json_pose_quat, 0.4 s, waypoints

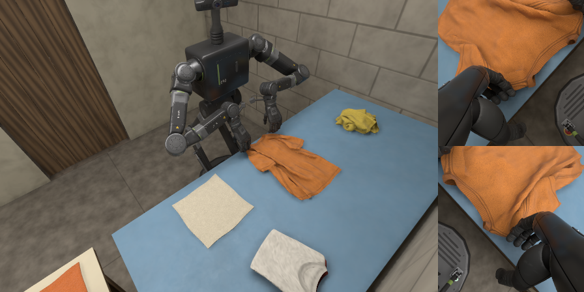R 248 -95 843, -30 -8 -95, 92 24 -31, 45, tips 15 17 124, 21 77 125, 4 77 125, -12 78 122, -28 79 109. L 250 112 844, -30 8 -95, -92 25 31, 45, tips 15 -17 125, 21 -76 126, 4 -77 125, -12 -77 122, -27 -79 109. Base. Camera 954 -681 1712, -61 39 -69, 61 79 -9
{"right": {"position": [0.248, -0.095, 0.843], "rotation": [0.097, -0.602, -0.783, 0.124], "gripper": 0.045, "thumb": [0.015, 0.017, 0.124], "index": [0.021, 0.077, 0.125], "middle": [0.004, 0.077, 0.125], "ring": [-0.012, 0.078, 0.122], "little": [-0.028, 0.079, 0.109]}, "left": {"position": [0.250, 0.112, 0.844], "rotation": [0.096, 0.601, -0.783, -0.126], "gripper": 0.045, "thumb": [0.015, -0.017, 0.125], "index": [0.021, -0.076, 0.126], "middle": [0.004, -0.077, 0.125], "ring": [-0.012, -0.077, 0.122], "little": [-0.027, -0.079, 0.109]}, "base": [0.000, 0.000, 0.000]}

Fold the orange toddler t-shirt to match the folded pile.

{"right": {"position": [0.278, -0.100, 0.879], "rotation": [0.072, -0.642, -0.757, 0.095], "gripper": 0.033, "thumb": [0.015, 0.023, 0.123], "index": [0.021, 0.071, 0.125], "middle": [0.004, 0.072, 0.125], "ring": [-0.012, 0.070, 0.122], "little": [-0.028, 0.073, 0.109]}, "left": {"position": [0.280, 0.120, 0.880], "rotation": [0.074, 0.655, -0.746, -0.095], "gripper": 0.032, "thumb": [0.015, -0.026, 0.124], "index": [0.021, -0.069, 0.125], "middle": [0.004, -0.073, 0.125], "ring": [-0.012, -0.070, 0.122], "little": [-0.027, -0.072, 0.109]}}
